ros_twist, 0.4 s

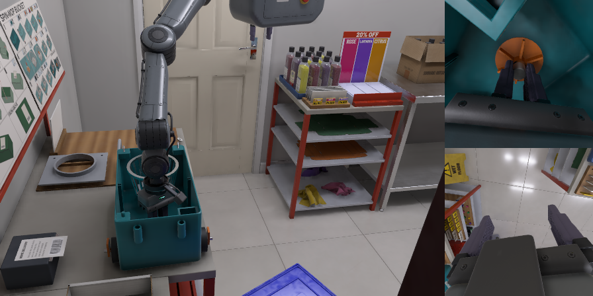R 502 -329 343, 0 0 -100, 0 -100 0, 94. L -321 601 65, 0 0 -100, -20 98 0, 21. Base. Camera -1148 916 795, 74 -47 -48, -51 -86 4

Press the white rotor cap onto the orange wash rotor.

right_twist: {linear: {x: 0.000, y: 0.000, z: 0.000}, angular: {x: 0.00, y: 0.00, z: 0.00}}
right_gripper: {position: 0.094}
left_twist: {linear: {x: 0.000, y: -0.001, z: -0.022}, angular: {x: 0.00, y: 0.00, z: 0.00}}
left_gripper: {position: 0.010}
cmd_vel: {linear: {x: 0.000, y: -0.001}, angular: {z: -0.001}}
